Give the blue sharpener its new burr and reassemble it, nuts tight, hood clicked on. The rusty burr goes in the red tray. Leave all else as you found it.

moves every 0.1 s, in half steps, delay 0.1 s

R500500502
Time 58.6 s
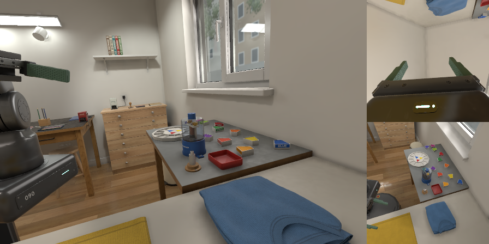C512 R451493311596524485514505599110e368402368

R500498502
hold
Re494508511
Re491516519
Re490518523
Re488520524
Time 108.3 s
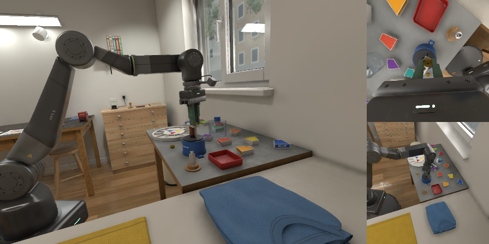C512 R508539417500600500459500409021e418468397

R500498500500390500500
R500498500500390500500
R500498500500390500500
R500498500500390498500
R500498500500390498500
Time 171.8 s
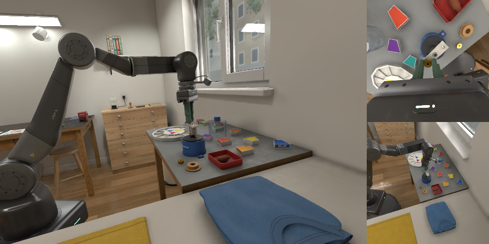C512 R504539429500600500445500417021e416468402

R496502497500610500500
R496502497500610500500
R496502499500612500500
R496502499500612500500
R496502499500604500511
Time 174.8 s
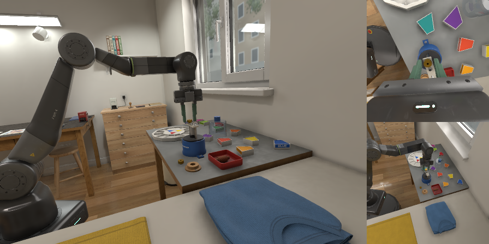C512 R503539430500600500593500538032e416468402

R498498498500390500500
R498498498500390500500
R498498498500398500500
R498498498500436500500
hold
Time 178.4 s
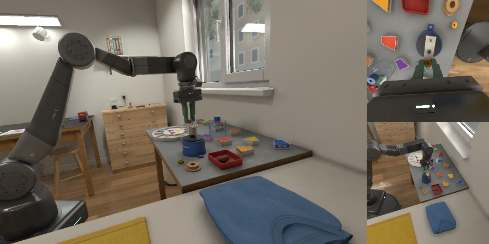C512 R503539430500600500406500465021e416468402

R498498500500610498500
R498498500500602500510
R498498500500564498500
R498498498500524498500
hold
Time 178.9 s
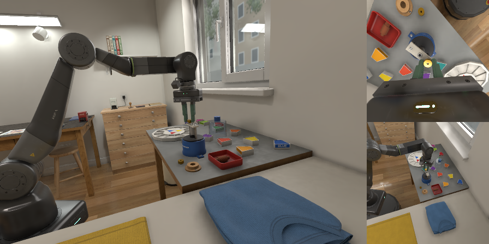C512 R503539430500600500410500543023e416468402

hold
hold
R498498500500492500500
R498498500500454500500
R498498498500412500500
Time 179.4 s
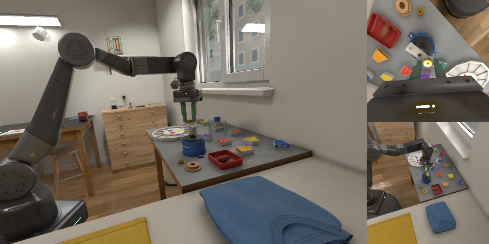C512 R503539430500600500402500521031e416468402

R498498498500392500500
R498498498500390500500
R498498500500390500500
R496498497500390500500
R496498497500390500500
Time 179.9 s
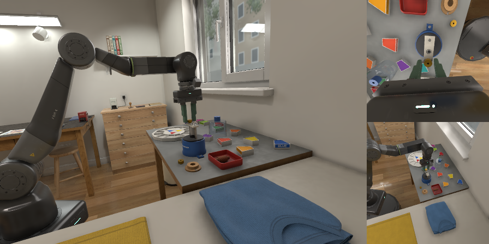C512 R503539430500600500425500434031e415468402

R498498498500390500500
R498498500500390500500
R498498500500390500500
R498498498500390500500
R498498498500390500500
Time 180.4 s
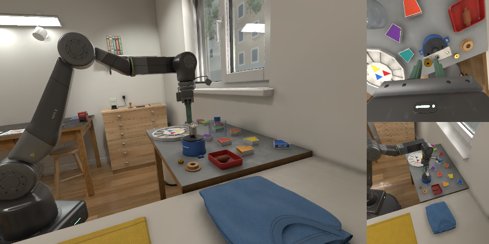C512 R503539430500600500519500402031e416468402

R498498498500390500500
R498498500500390500500
R498498498500390500500
R498498498500390500500
R498498498500390498500
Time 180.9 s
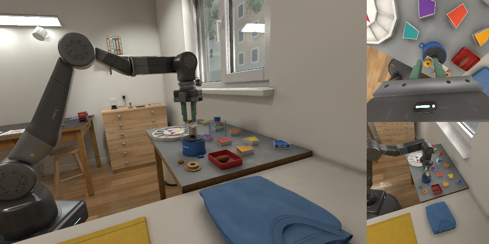C512 R503539430500600500594500467031e416468402

R498500500500390498500
R498498500498390500500
R498498498498390500500
R498498498500390500500
R496498497500390500500
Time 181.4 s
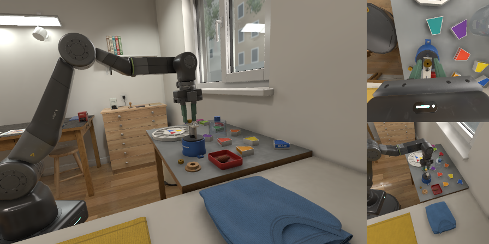C512 R503539430500600500577500564031e416468402

R498498500500390500500
R498498500500398500500
R498498498500436500500
R498498498500476500500
hold
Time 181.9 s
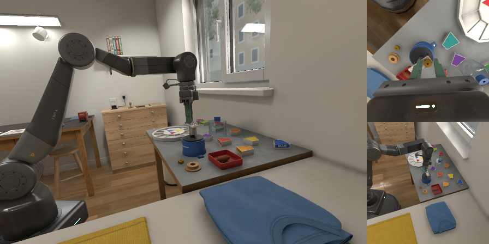C512 R503539430500600499516501599031e416468402

R498498498502502500469
hold
R498498498500500498500
hold
R496498499500500500500
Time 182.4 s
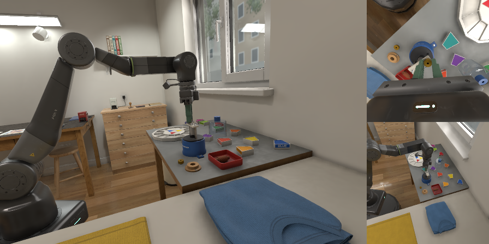C512 R504539430500600500517500599020e416468402

hold
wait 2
R496498499500546500500
R496498499500592500500
R496498499500610500500
R498498500500612500500
